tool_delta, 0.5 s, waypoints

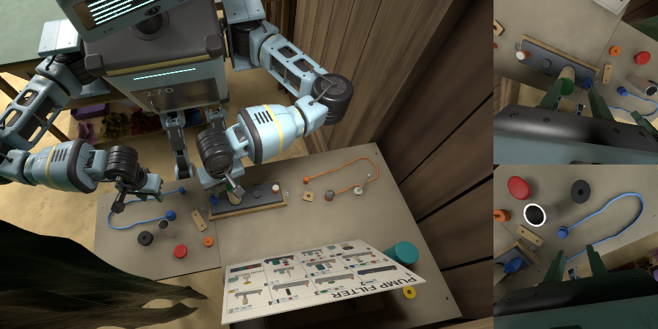R -332 773 319, 0 100 -1, -100 0 8, 40. L -98 720 321, 1 100 -1, -93 1 -36, 50. Base. Camera 889, -5 87 48, 100 6 0

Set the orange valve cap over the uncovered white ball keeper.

R500500500500500501500 L526535499500500389494 B499500500
